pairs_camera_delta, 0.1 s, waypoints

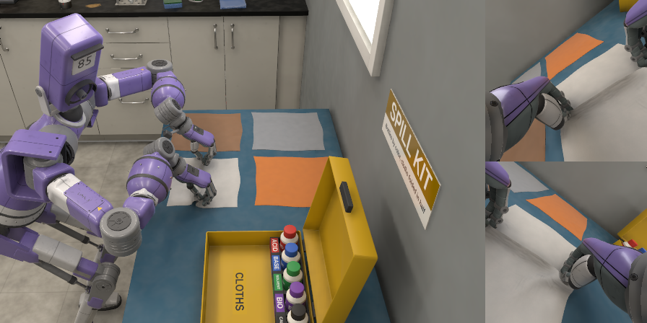R -133 113 1510, 1 78 62, 100 -2 0, 0, tips 15 48 120, 20 58 125, 4 63 124, -12 60 122. L -132 -2 1654, 1 79 62, -100 2 0, 0, tips 16 -45 120, 23 -54 125, 5 -50 121, -12 -51 122. Base. Camera 1838, 0 -78 -62

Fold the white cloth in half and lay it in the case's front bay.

R: position x=+1 y=+0 z=+0 rotation rx=-0.2 ry=+0.0 rz=+0.7 grip=+3 thumb thumb_x=+0 thumb_y=-7 thumb_z=+4 index index_x=+1 index_y=-2 index_z=+1 middle middle_x=+0 middle_y=-2 middle_z=+2 ring ring_x=+0 ring_y=-5 ring_z=+0 | L: position x=+0 y=+2 z=+1 rotation rx=+0.1 ry=-0.7 rz=+0.1 thumb thumb_x=+3 thumb_y=-20 thumb_z=-10 index index_x=-4 index_y=+21 index_z=-10 middle middle_x=+0 middle_y=+3 middle_z=-1 ring ring_x=+0 ring_y=+1 ring_z=+0 | base forward=+0 left=+0 turn_left=+0.0
